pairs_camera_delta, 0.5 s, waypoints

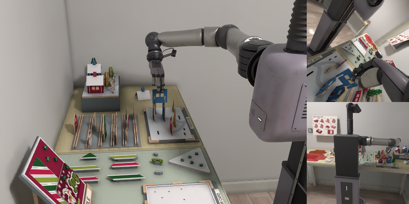R 25 -48 1186, 1 93 37, 10 37 -92, 0, tips 13 34 104, 21 43 105, 5 43 105, -8 36 47. Base. Camera 614, 1 -90 -43

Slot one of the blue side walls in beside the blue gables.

position x=+0 y=+4 z=+2 rotation rx=+0.0 ry=-0.2 rz=-0.1 thumb thumb_x=+5 thumb_y=+32 thumb_z=-19 index index_x=-5 index_y=-15 index_z=-8 middle middle_x=-2 middle_y=-16 middle_z=-10 ring ring_x=+0 ring_y=+0 ring_z=+0 | base forward=+0 left=+0 turn_left=+0.0
